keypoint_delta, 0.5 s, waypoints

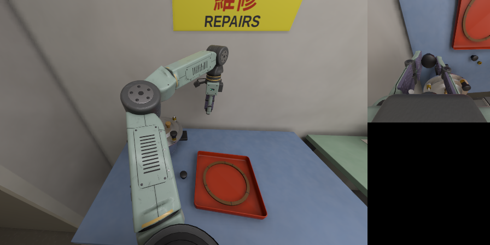R 131 333 550, 0 100 0, -17 0 -98, 32. Base. Camera 561, 0 61 79, 100 0 0

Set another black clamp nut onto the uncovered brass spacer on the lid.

R359502525473500487526500512 B500500500
